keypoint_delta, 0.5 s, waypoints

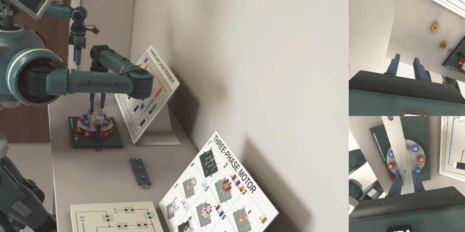R -200 765 1737, 0 100 0, 97 0 26, 27. L -345 719 2099, 0 100 0, 38 0 -92, 37. Base. Camera 896, 5 41 91, 99 -13 0

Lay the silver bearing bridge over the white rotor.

R501508498525499510472499495 L500500500 B500500500
